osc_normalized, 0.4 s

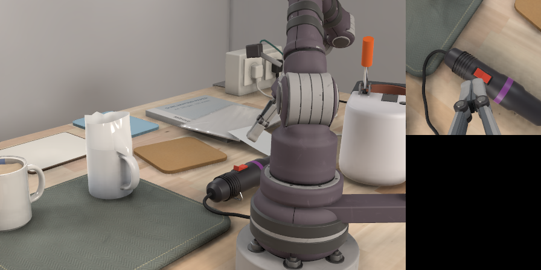R 251 30 1025, -1 54 -84, 100 4 1, 0. Camera -676 157 1340, 94 -3 -33, -3 -100 0

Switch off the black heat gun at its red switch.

[-0.001, 0.000, -0.011, 0.013, 0.006, -0.019, 1.00]
